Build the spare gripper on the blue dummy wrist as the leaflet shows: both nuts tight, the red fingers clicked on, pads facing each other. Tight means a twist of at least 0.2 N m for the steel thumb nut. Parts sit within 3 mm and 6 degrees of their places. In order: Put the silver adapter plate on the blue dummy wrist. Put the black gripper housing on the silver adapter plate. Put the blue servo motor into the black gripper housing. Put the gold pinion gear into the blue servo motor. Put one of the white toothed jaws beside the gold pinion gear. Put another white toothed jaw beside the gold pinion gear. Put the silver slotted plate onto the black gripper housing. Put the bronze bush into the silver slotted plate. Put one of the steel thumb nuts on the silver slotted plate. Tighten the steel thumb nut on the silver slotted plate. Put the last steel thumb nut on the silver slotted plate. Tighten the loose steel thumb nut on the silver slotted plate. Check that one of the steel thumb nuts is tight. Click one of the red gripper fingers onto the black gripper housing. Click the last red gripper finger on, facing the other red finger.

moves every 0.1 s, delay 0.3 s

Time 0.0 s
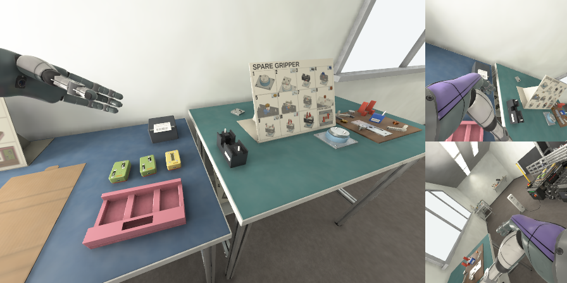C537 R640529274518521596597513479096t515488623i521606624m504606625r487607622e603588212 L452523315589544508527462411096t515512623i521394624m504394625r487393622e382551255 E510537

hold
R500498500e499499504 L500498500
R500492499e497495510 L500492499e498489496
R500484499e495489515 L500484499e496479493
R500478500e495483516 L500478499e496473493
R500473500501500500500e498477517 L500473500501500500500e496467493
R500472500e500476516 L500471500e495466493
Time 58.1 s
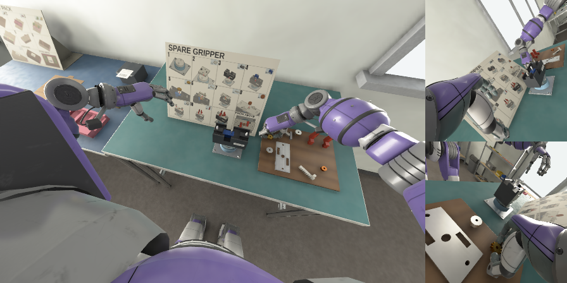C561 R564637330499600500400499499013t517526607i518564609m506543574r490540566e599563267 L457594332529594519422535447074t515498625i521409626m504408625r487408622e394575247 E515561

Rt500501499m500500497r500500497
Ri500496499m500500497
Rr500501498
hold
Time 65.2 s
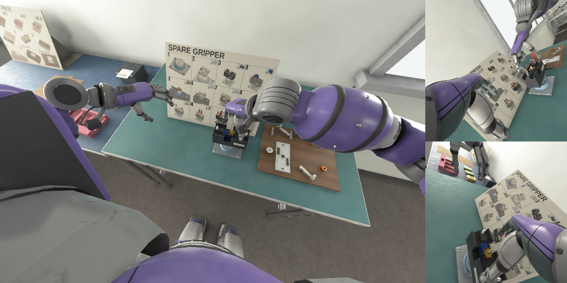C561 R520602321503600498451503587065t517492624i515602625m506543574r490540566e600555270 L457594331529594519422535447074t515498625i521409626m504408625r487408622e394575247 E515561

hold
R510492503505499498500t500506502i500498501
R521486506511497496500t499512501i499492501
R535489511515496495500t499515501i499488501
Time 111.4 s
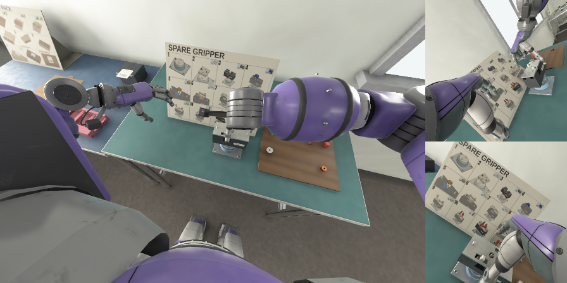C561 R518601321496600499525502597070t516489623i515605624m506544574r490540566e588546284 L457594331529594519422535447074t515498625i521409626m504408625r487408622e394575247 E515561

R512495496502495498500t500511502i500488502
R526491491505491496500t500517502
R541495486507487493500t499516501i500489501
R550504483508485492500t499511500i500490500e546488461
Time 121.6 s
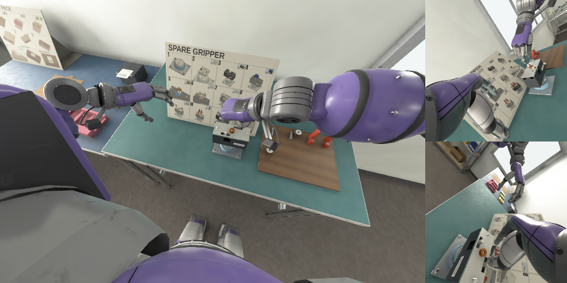C561 R519596320513594530408500540016t515525624i515569625m506543574r490540566e605537272 L457594331529594519422535447074t515498625i521409626m504408625r487408622e394575247 E515561

Rt501473497i506523498m500555537
Rt500483497i506515497
Rm502521502
Ri502506498m501512500
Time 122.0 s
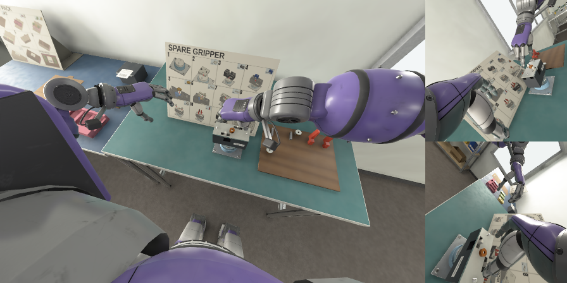C561 R519596320513594530408500540066t515500626i519595627m504569618r490540566e605537272 L457594331529594519422535447074t515498625i521409626m504408625r487408622e394575247 E515561

hold
hold
hold
R514501497503497501500t500508502i500497501m500496500 L511505500490496496500t500501500i500498500r500501500
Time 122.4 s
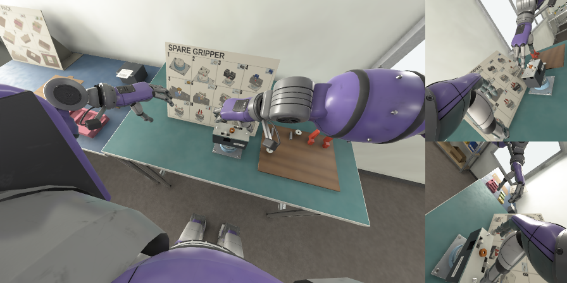C561 R519596320513594530408500540096t515488623i524604625m506604626r490540566e605537272 L457594331529594519422535447074t515498625i521409626m504408625r487408622e394575247 E515561

R529503494505494502500t500514502i500491501m500491500 L522510500479493491500t500495500i500502500m501502500
R542505491506492503500t500515501i500489500m500489500 L528511500475491488500t500499500i500501500m500501500
R548506490505490503500t500510500m500489500 L528512499475490487500t500495500i500502500m500502500
R548507490501490502500t500508499i500497498m500488500 L525512498478491486500t500501500m500499500
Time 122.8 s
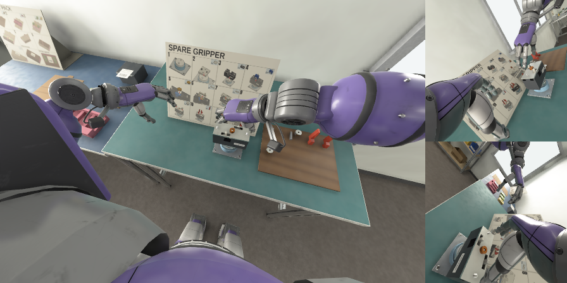C561 R523596319512594533407498537095t515492624i524602626m506604625r490540566e607537270 L461595331532594511426532441075t515498625i521408626m504409625r487408622e395575248 E515561

R545508492496491501500t500510500i500495499m500488500 L521510498481492486500m501500500
R544513494492491500500t500512500i500489500m500488500e509485480 L521511499482492486500m500499500
R542521496487491499500t500511500i500489500m500488500e504500489 L523513499482492484500
R535529496483490499500t500509500i500489500m500493500e498512502 L526514498481491482500
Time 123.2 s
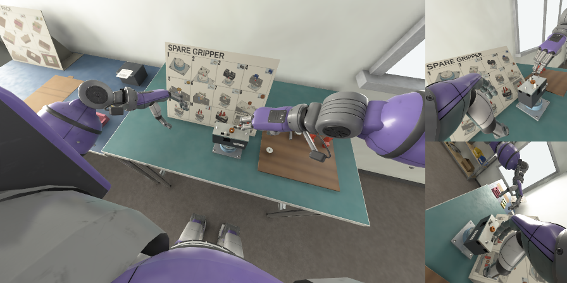C561 R542599315503592538403494524067t515507624i523591626m506588626r490540566e619532253 L472600330550586485440522423070t515495625i521410626m504410625r487409622e398578255 E515561

R523532498482491499500t500502500i500494500m500494500e492515516 L526515497481490480500
R512531500483492499500t500502500i500495500e488515524 L526515497482490478500
R505527501485494499500i500499500e487514526 L526515496483490477500
R502520501488496499500t501506499i500497500m500497499r500500498 L527515495485490477500
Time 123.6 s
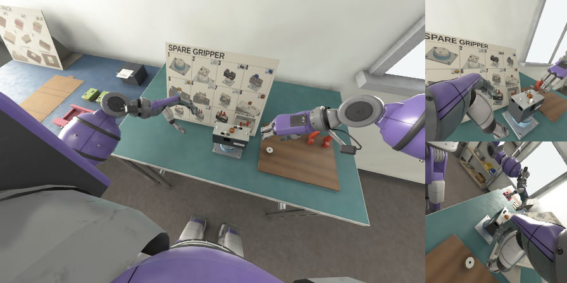C561 R558609313500598520401497512041t515520625i523577626m506576626r490540566e621531248 L483604329571565472454512412072t515496625i521410626m504409625r487409622e406586255 E515561

R501510501494498499500t500500499i500499500m500499500r500499500 L524514496488491479500
Rt500499500i500498500r500500501 L519511496491493483500
Rt500498500r500500501 L510506498495496491500
hold
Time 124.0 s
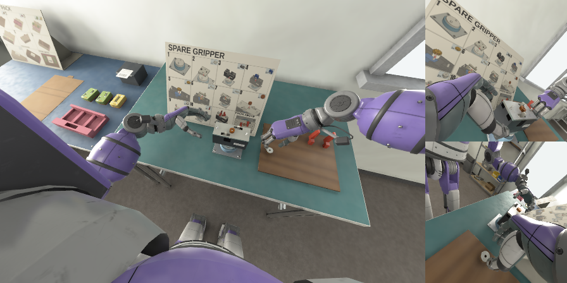C561 R560619312500600500400500504035t515523624i523574626m506572625r490540565e616537256 L495609326591531471469503405072t515496625i521410626m504409625r487409622e418595248 E515561

hold
hold
hold
hold
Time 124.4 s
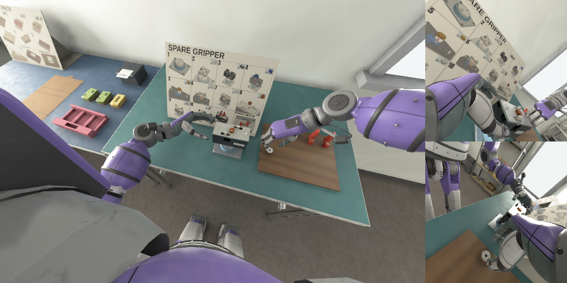C561 R560619312500600500400500504036t515521624i523573626m506572626r490540566e616537258 L499611326595519475474500403072t515496625i521410626m504409625r487409622e426599244 E515561

L499500500
hold
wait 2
R500510499 L512503497
R500519499 L525505494
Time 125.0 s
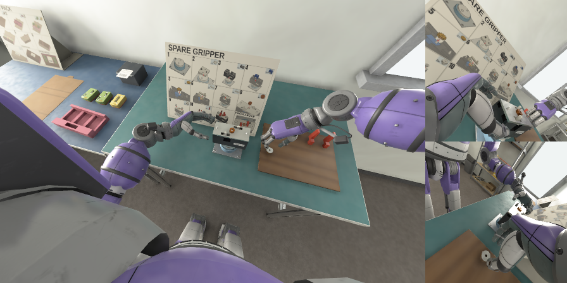C561 R560619312500600500400500504036t515521624i523573626m506572626r490540566e616537258 L498611326595519475474500403072t515496625i521410626m504409625r487409622e426598244 E515561

R501523499 L530505493
R501521500t500502501i500497500m500497500 L529505494t500499500i500501500m500503500r500502500
R500516500t500504501i500494500m500495500 L522504495500499500500t500497500i500503500m500505500r500504500
R499510501t500505500m500494500 L514503497m500505500r500504500
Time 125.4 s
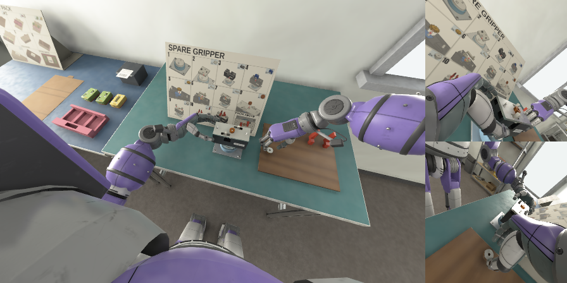C561 R560624312500600500400500504036t515521624i523573626m506572626r490540566e615539258 L505612324595519474474500403072t515496625i521410626m504409625r487409622e428599243 E515561

R500505500500500500500t500506500i500494500m500494500 L507501498t500497500i500503500m500505500r500505500
R500502500t500502500i500499500m500499500 Lt500497500i500503500m500505500r500505500
Rt500510497i500495498m500496498r500500499 L500500500t500497500i500503500m500505500r500505500
Rt501519494i499491497m500491496r500500497 Lt500497500i500503500m500505500r500505500
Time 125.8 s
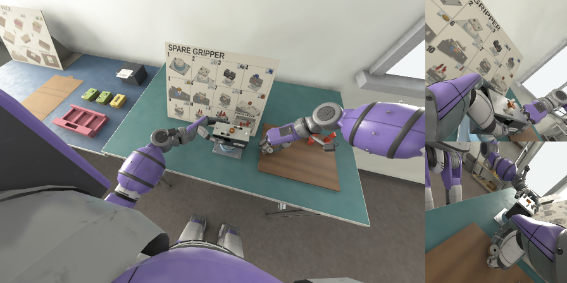C561 R560630312500600500400500504026t515525625i523567626m506567626r490540566e614544259 L513613323595519475475500403065t515494625i521413626m504414625r487412622e433601243 E515561

Rt501519494i499491497 Lt500497500i500503500m500505500r500505500
Rt502520493i499490497m499488495r500500497 Lt500496500i500504500m500505500r500505500
Rt502520493r500500497 Lt500496500i500504500m500499500r500505500
Rt502519494m499489496r500500497 Lt500501500i500504500m500499500r500500499
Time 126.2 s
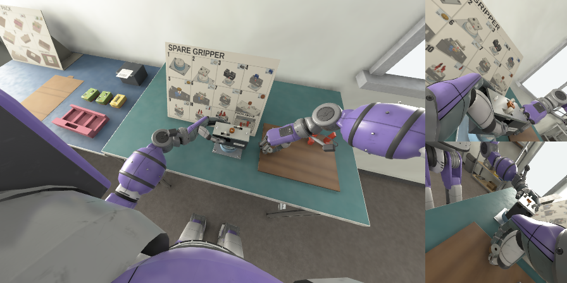C561 R560630312500600500400500504018t515531623i524563624m507564625r490540564e613544259 L513614322595519475475500403057t515491625i521416626m504420625r488419622e433601242 E515561

Rt501518494i498492498r500500497 Li500505500
Rt501516495i498493498m500490496r500501497 Li500506500
R500499500t500513496i499495499m500492497 Lt500499500i500501500m500501500
R500496500t500512497m500493498r500501498 L500501500t501485499i499508499m500505499r500501500
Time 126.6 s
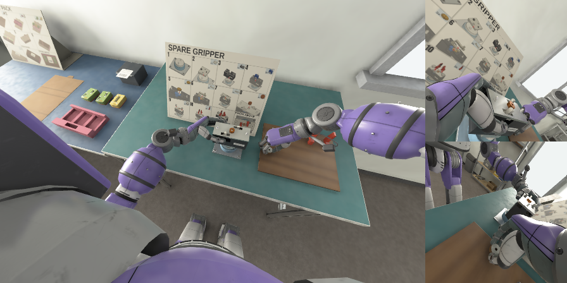C561 R560630312500600500400500504017t516531624i524562624m506564625r490540561e613544259 L513614323595519475475500403054t515490625i521421626m504420626r487421622e433601243 E515561

R500491500t500511497i499495499r500501498 Lt502472495i499515497m500508498r500503500
R500482500500498500500t500510498i499496499m500493498e502488500 L500501500t503463491i499521495m500511497r500505500
R498473501500495500500t500508498i499497499m500495498r500501499e503484501 L500502500t502465491
R494463502500488501500t500507498r500501499e501482505 Lt502464490i500522494m500513497r500505500
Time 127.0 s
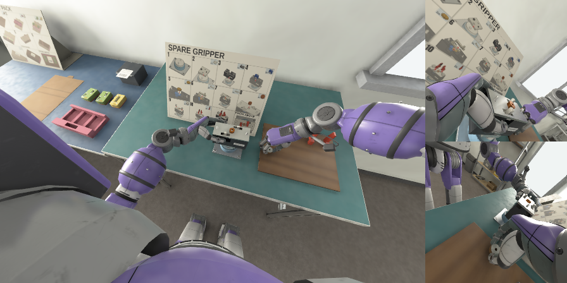C561 R560629312500600500400500504017t516531624i524562625m506564625r490541558e614544259 L513614322595519475475500403050t515488625i521424626m504421625r487421621e433601243 E515561

R490458502500481501500t500506498i500498499m500497498e497482511 Lr501506499
R480451505500476500500t500505499i500499500 L498502501i499520495
R470452507500474500500m500496499r500500501
R459460510500473500500t500509497i499497499m500495498
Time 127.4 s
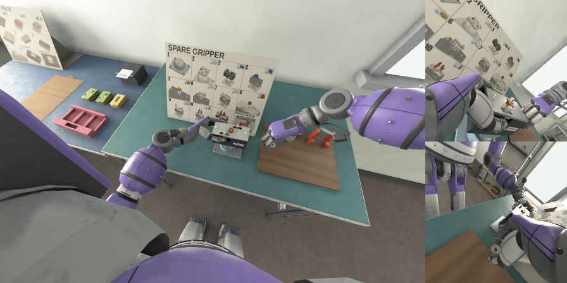C561 R558617312499600500400499492018t515530624i523563625m506564625r490543556e614538259 L514614322595519475475500403044t516484624i521427625m504423624r487421621e434601243 E515561

R452471512500473500500i499496499m500494498e464490542
R444482513500472501500t500509498r500500499e453494546
R443491514500474501500t500510498i499495499m500493498e447500543 Lt500467491m500512498
R445497513500476501500t500512497e444504537
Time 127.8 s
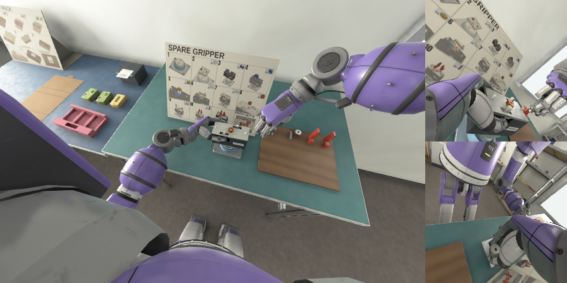C561 R545599315499600501410499456018t516530624i524563625m506564625r490543557e608531270 L514614323595519476475501403044t516484624i521427625m504423624r488422621e434601243 E515561

R450499511500477500500t500511497e444505531
R456500510500480500500t500509498i500497499m500495498e447505524
R463503509500484500500t500507498e453506518
R473506507501490500500t500506499i500498500m500496499r500500501e466505510
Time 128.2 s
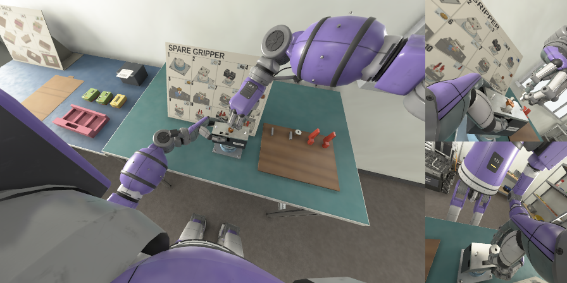C561 R522596321497600500432498426018t515530624i523562625m506564625r490543556e587531288 L514614323595519476475501403043t516484624i521427625m505424625r488422621e434601243 E515561

R482508504501494500500t500505499i499499500
R491505502t500504499m500497499r500499502
Rt499503499i500499499r500499503 Lt499467491r500506499
R499500501t499502499m501498499r500499503
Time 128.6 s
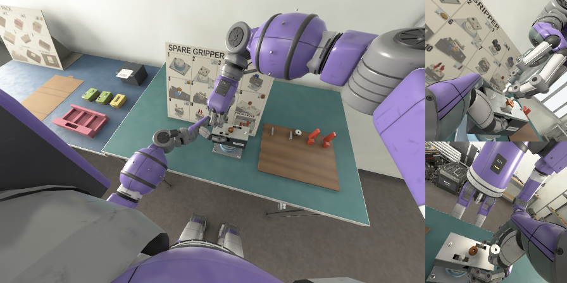C561 R509598324497600499449498414018t515530624i524562625m506564626r490543556e568533295 L514614323595519476475501403043t516484624i521427625m505424625r488422621e434601243 E515561

Ri500501500r500499503
Rt500506499i500499500m500497499
R500502500500500499500t501509498i499497499m500495498r500501500
R500504499500500498500t501510498i499496499m499494498r500501498
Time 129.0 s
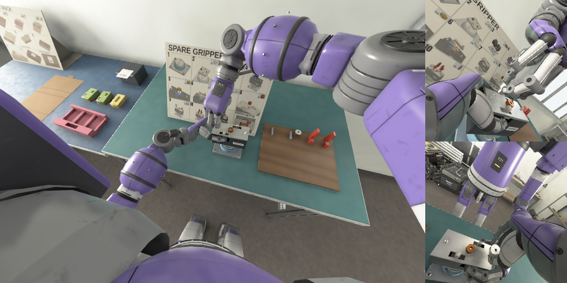C561 R507598324497600500450498413020t515529624i524562625m506564625r490542559e565534296 L514614323595519476475501403042t516484624i521427625m505424625r487422621e434601243 E515561

R500505499t501509498r500501497
R500504500t501508498
R500504501t500507498m500495498r500501498
R499504501t500506498i500498499m500496498
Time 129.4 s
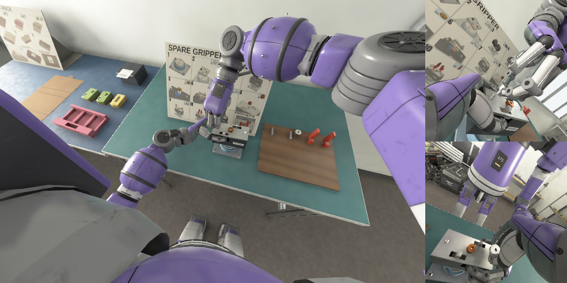C561 R507600324499600500450499413018t515530624i523563625m506564625r490542559e564534296 L514614323595519476475501403042t516484624i521428625m505425625r487422621e434601243 E515561

R499504500t500506499
R500503500t500506499i500498500r500499501
R500503500t500509498i499497500m500495499 Lt499467491i500517496m499509498r501507499
R500503501t500511497i499496499r499500500
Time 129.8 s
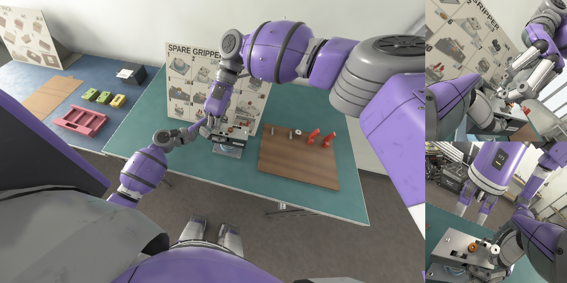C561 R507601324499600500450499413019t515529624i523562625m506564625r490543557e564535296 L514614323595519476475501403042t515483624i521428625m505425625r487422621e434601243 E515561

Rt500509498i499497499r500501499 L498503500
Rt500507498m500496498
R500502500t500506499i500498500m500496499 L498503500499501500500
Rt500505499r500499501
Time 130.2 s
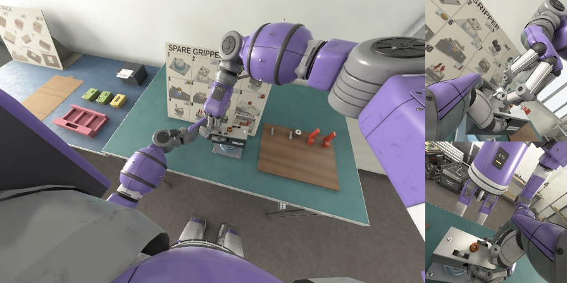C561 R507602324499600500450499413018t515530624i523562625m506564625r489542557e564536296 L514614323595519476475501403041t515483624i521429625m505425625r487422621e434601243 E515561

Rt500506499
R500500501t500505499m500497499
R500498501t500503499i500499499r500500502
R500496501m500498499r500499503
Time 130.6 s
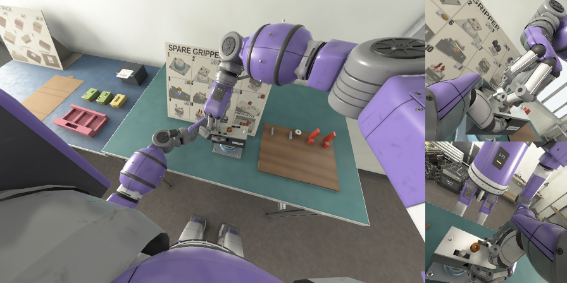C561 R507602324499600500450499413019t515530624i524563626m506564625r490542557e564536296 L513614323595519476475501403041t515483624i521429625m505425625r487422621e434601243 E515561

R500493500t500502500r500499503
R499490500t500505499m500497499r500499502
R499490501t501508498i499497499m500495498r500501500 L499503500500500502500
R500492501499500500500m500495499r500501498 L500502500501500504500
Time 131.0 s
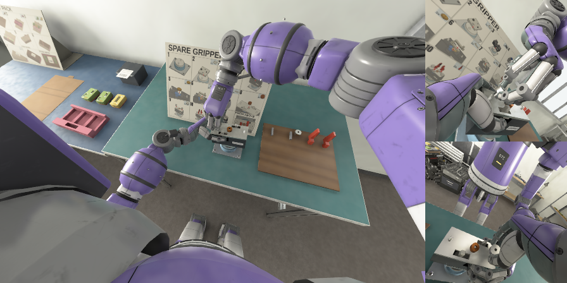C561 R507601324499600500450499413020t515529624i524563625m506564625r490541560e564536296 L513614323595519476475501403041t515483624i521429625m505425625r487422621e434601242 E515561

L500502499501500505500
Rt500508498r500501497 L501502499501500506500
R499500500t500507498m500495498 L501501499501500506500
L501501499501500505500
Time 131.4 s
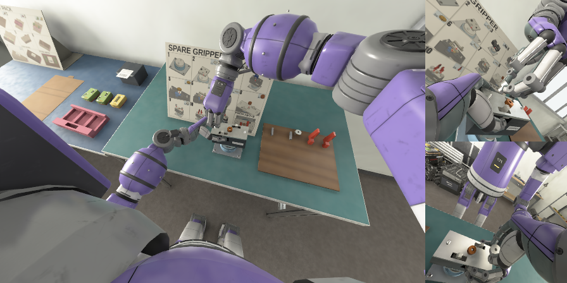C561 R507597324499600499450499413018t516530624i523563625m506564625r490542560e564534296 L514614323595522477476502403040t515482624i521429625m505425625r487422621e434601242 E515561

Rt500506499i500498500 L500501499501500504500
R500500500m500496498 L500502499501501504500t500472492m499510498r501509498
hold
L499502499
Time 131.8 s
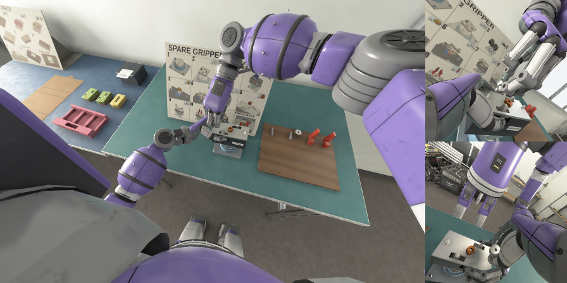C561 R507597324499600499450499413018t516529624i523562625m506564625r490543557e564534296 L515614323593529479477503403037t515479623i521429624m505425625r487422621e432601242 E515561

Rt499504499i500499500m500497499r500499501
Rt499503499m500498499r500499502
Rt499502500i499500500r500499503 Lt500479495i500512498m499507499r501506499
Rm500498500r500499503 Lt500493499i500504500m500502500r500502500
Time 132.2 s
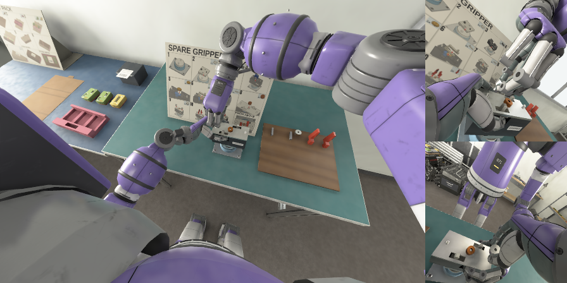C561 R507597324499600499450499413019t516529625i524563625m506564625r490543557e564534296 L515614323593532480477503403036t515479623i521429624m505426625r488422621e432601242 E515561

Rr500499503 Lt500501500i500499500m500499500r500499500
Rt500502499i501500500r500499503 L499501499t500501500m500499500r500499500
Rm500498499 L499501499t500501500i500499500m500498500r500498500
Rr500500502 Lt500501500i500499500m500497500r500498500
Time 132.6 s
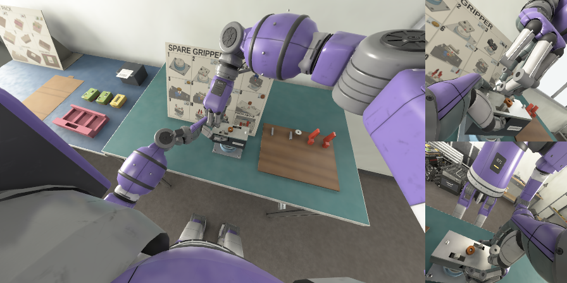C561 R507597324499600499450499413020t515528625i523563626m506564626r490541561e564534296 L515614323593532480477503403038t515480623i521428625m505425625r488422621e432601242 E515561

Lt499504500i500494500m499494500r500495500
Rt501504499 Lt499511500i500486500m499487500r500490500
Rt501505499i499498499m500497499r500500499 Lt499516500i500481500m499485500r500488500
Rt501506499r500500498 Lt500511500i500489500m499492500r500493500
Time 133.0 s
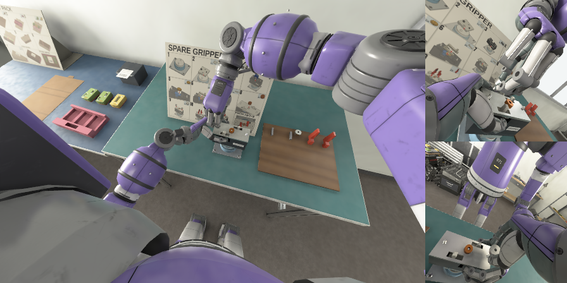C561 R507597324499600499450499413020t515528624i524563626m506564626r490541564e564534296 L515614322592532478476503403045t516484624i521425625m506422625r488419621e431601243 E515561

Rt500506499m500496499r500500497 Lt500504500i500497500r500499500
Rt500507498i500498499m500496498r500500497
Rr500500497
Rt500506499i500498500r500501498
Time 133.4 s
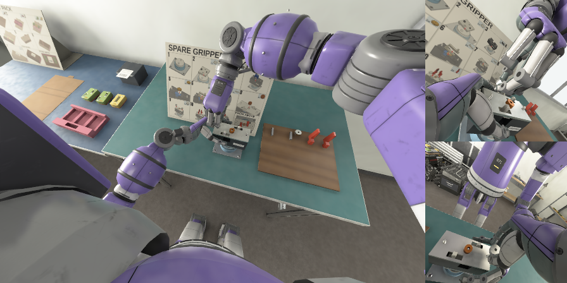C561 R507597324499600499450499413019t516529624i523563625m506564626r490541562e564534296 L515614322592532478476503403075t515498624i521408625m504408625r488408621e431601243 E515561

Rt500508498i499497499m500495498r500501498 L499500501
Rt500510498i499496499m500494498r500501498
Rr500501498
Rt500509498r500501498
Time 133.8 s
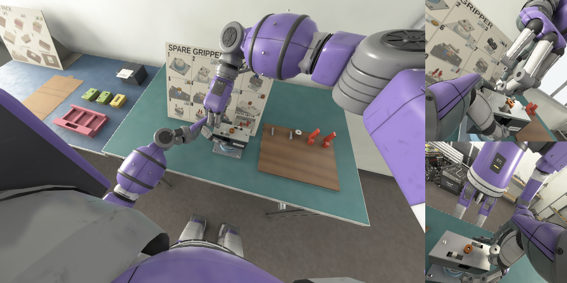C561 R507597324499600499450499413019t516529624i524563625m506564625r490541559e564534296 L515614322592532478476502403073t514497624i521409625m504409625r488409621e431600243 E515561

Rt500508498i500497500m500495499
Rt499506499i500498500m500496499
Rt499505499i500499500r500500501
Rt499503499m500497498r500499502 L500501500
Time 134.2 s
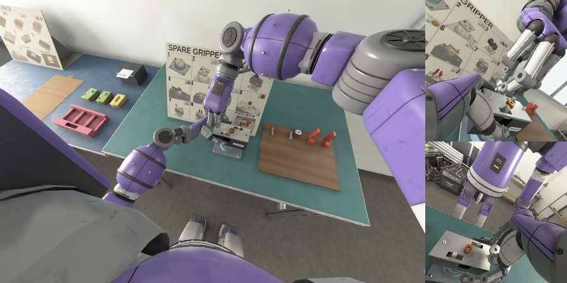C561 R507597324499600499450499413018t516530624i523562625m506564625r490543557e564534296 L514614323592532478476502403073t514497624i521409625m504409625r488409621e431600243 E515561

Rt500503499i500500499m500497499r500499503 L500508500498502496500
Rt500502499r500499503 L499515500496504492500
Ri500501500m500498499r500499503 L498517501496504492500
Rt500505499i500499501m500496499 L499514501497503493500
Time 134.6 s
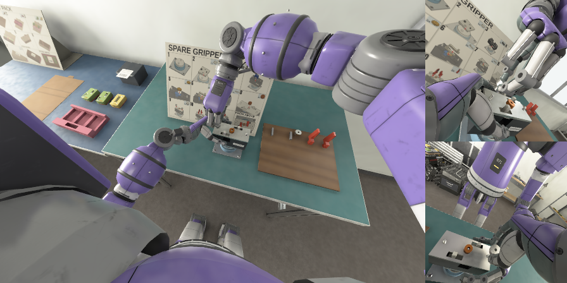C561 R507597324499600499450499413019t515529625i524562625m507564625r490542558e564534296 L515614323592531478476502403073t514497624i521409625m504409625r488409621e431600243 E515561

Rt501509498i499497500m499495498r500500499 L500508500498502496500
Rt501511498i499495499m499494498r500501498 L500503500
Rt501509498i499496499r500501497
Rt500506499i500497499m500495498 Lt501495500i500503500m500503500r500503500
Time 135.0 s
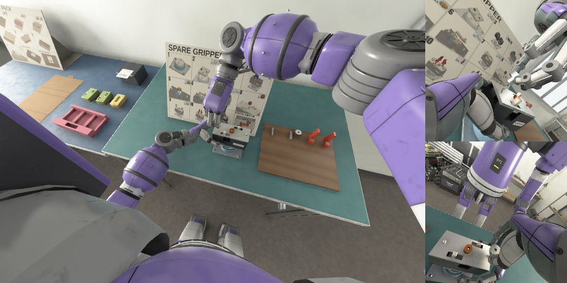C561 R507597324499600499450499413019t515529624i524563626m507564626r490541561e564534296 L514620322594520472471500404073t514497624i521409625m504409625r488409621e434601245 E515561

Rt500504499i500498499m500496498 Lt501493500i500506500m500505500r500506500
Rt499503499i500499499r500500501 Lt500493500m500505500
Rm500497499r500499502 Lt500494500i500506500m500505500r500505500
Rt500503499i500501500r500499503 Lt500494500i500505500m500505500r500505500
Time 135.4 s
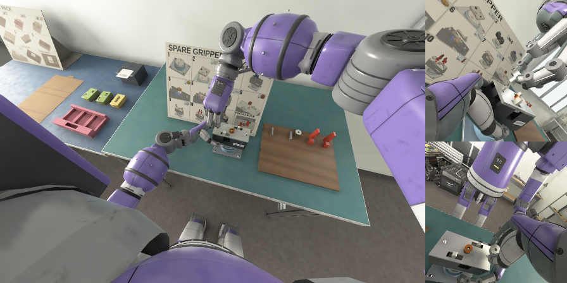C561 R507597324499600499450499413018t515530625i524562625m506564625r490542558e564534296 L514620323594519471470500404069t515495624i521411625m504410625r488411621e435602245 E515561

Rt500506499i500499500 Li500505500m500505500r500505500
Rt500508498i499498500m500495499 Lt500501500i500505500m500505500r500505500
Rm500495498r500501498 Li500505500m500505500r500505500
Li500499500m500505500r500505500
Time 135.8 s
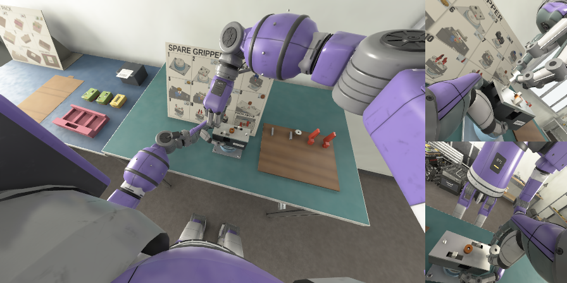C561 R507597324499600499450499413019t515529624i524563625m506564625r490541560e564534296 L514620322594519471470500404056t515488624i521418625m504417625r488418621e435602245 E515561

Rt500505499m500496498 Lt501486499i500506499m500502500r500503500
Rt500504499i500499500 Lt502471496i500513498m500504499
Rr500500501 Lt503461491i499520496m500508498r500504499
Lt503464491
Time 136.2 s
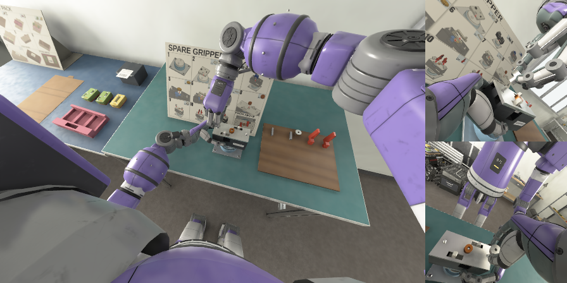C561 R507597324499600499450499413018t515530624i523562625m506564625r490542559e564534296 L514620323594520471471500404054t515490624i521420625m504421625r488422621e435602245 E515561

Rt499504499m500497499r500499502 Lt503463490i499522496m500511498
L500501500
L500502500
Rr500500501
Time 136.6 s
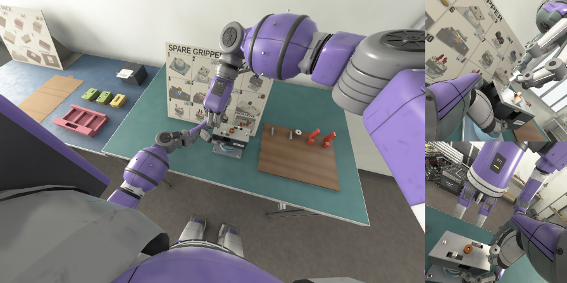C561 R507597324499600499450499413019t515529624i523563625m506564625r490542560e564534296 L514620322594520471470500404050t515486624i521421625m504421625r487421621e435602245 E515561

Rt500503499
Rr500500501 L500502500
hold
Rt500505499
Rt500507499m500496499r500500499
